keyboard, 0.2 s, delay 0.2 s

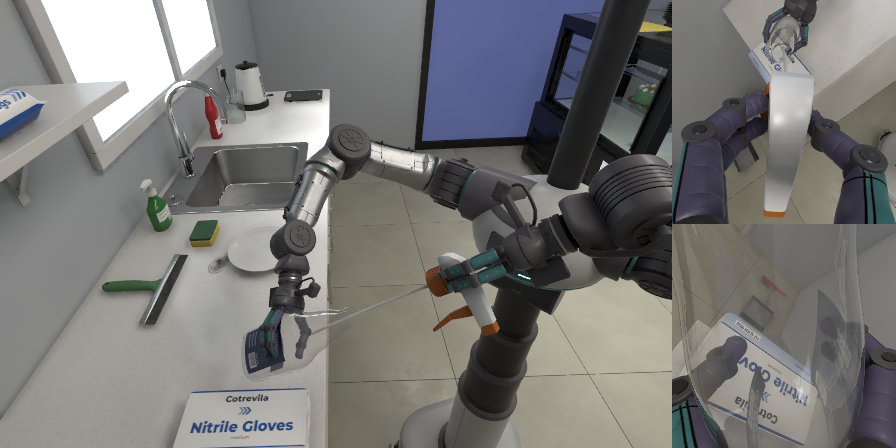R -96 477 339, -4 52 -85, -65 -66 -37, 40, tips 0 -26 95, 8 24 97, -8 25 97. L 117 291 296, -75 64 20, 54 40 74, 17, tips 0 15 97, 8 -14 97, -8 -14 97. Camera 698, -3 59 81, 100 5 0

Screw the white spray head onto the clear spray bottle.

R> x15 L> a15 f12 w4 x15
